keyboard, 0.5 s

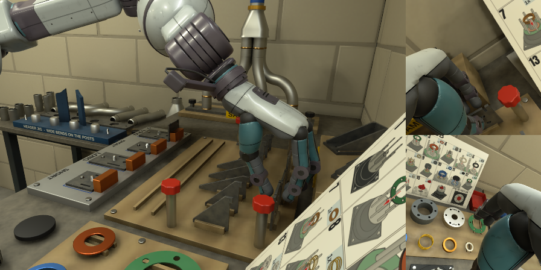R -342 -26 208, 0 100 0, 70 0 -71, 119, tips 21 -14 152, 30 130 154, 6 130 155. L 123 227 408, 14 99 -5, -92 15 37, 14, tips 22 -41 153, 30 -75 155, 6 -75 155. Base. Camera 295, 1 33 94, 100 -2 0

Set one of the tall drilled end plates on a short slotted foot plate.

L> f4 x1 thumb 0 -1 0 index 0 1 0 middle 0 2 0
